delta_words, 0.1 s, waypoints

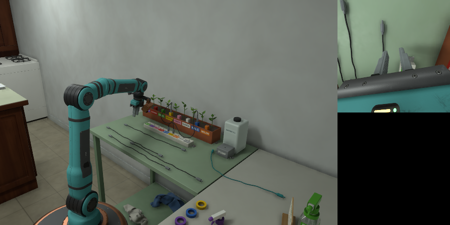R -229 720 1757, -18 98 9, 44 0 90, 27. Base. Camera 816, 0 37 93, 100 -1 0

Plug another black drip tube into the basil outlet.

R left 53 down 20 away 3 tipaway 8 cw 12 tipleft 13 B501500500
